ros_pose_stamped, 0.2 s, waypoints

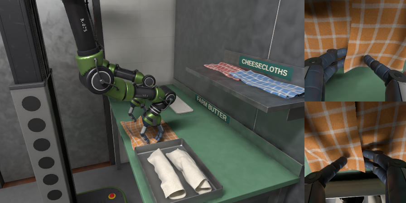R 363 -122 824, 2 0 -100, 100 0 2, 30, tips 0 -24 146, 12 23 147, -12 23 147. L 354 112 824, 2 0 -100, -100 0 -2, 29, tips 0 24 146, 12 -23 147, -12 -23 146. Base. Camera 95 -953 1393, 28 88 -39, 95 -31 -1
right_pose: {position: {x: 0.3627, y: -0.1220, z: 0.8235}, orientation: {x: 0.706, y: 0.709, z: 0.005, w: 0.007}}
right_gripper: {position: 0.0298}
right_thumb: {thumb_x: 0.0000, thumb_y: -0.0242, thumb_z: 0.1456}
right_index: {index_x: 0.0115, index_y: 0.0229, index_z: 0.1470}
right_middle: {middle_x: -0.0115, middle_y: 0.0226, middle_z: 0.1468}
left_pose: {position: {x: 0.3544, y: 0.1117, z: 0.8243}, orientation: {x: -0.706, y: 0.708, z: -0.008, w: 0.007}}
left_gripper: {position: 0.0294}
left_thumb: {thumb_x: 0.0000, thumb_y: 0.0239, thumb_z: 0.1456}
left_index: {index_x: 0.0115, index_y: -0.0226, index_z: 0.1466}
left_middle: {middle_x: -0.0115, middle_y: -0.0227, middle_z: 0.1464}
base: {forward: 0.0000, left: 0.0000, turn_left: 0.000}

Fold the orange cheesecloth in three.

right_pose: {position: {x: 0.3725, y: -0.1218, z: 0.8240}, orientation: {x: 0.706, y: 0.708, z: 0.009, w: 0.009}}
right_thumb: {thumb_x: 0.0000, thumb_y: -0.0243, thumb_z: 0.1456}
right_index: {index_x: 0.0115, index_y: 0.0231, index_z: 0.1469}
right_middle: {middle_x: -0.0115, middle_y: 0.0220, middle_z: 0.1467}
left_pose: {position: {x: 0.3641, y: 0.1117, z: 0.8237}, orientation: {x: -0.706, y: 0.708, z: -0.010, w: 0.011}}
left_gripper: {position: 0.0293}
left_thumb: {thumb_x: 0.0000, thumb_y: 0.0240, thumb_z: 0.1455}
left_middle: {middle_x: -0.0115, middle_y: -0.0226, middle_z: 0.1464}
base: {forward: -0.0001, left: 0.0002, turn_left: 0.000}
